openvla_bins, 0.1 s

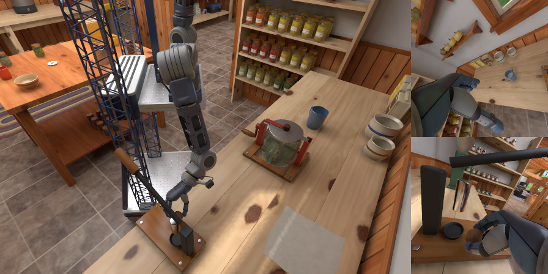R -97 270 736, 2 99 17, -93 8 -36, 29, tips 13 17 105, 17 57 105, 3 58 105, -10 52 102. L 289 -558 855, -2 73 68, -100 4 -7, 81, tips 13 10 103, 18 -89 104, 3 -89 105, -11 -90 102. Camera 776, 2 -73 -68

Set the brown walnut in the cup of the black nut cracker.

129 135 122 128 128 128 44 128 128 128 128 128 128 128 128 128 128 128 128 128 128 128 128 128 128 255 128 128 128 128 128 128 128 128 128 128 128 128
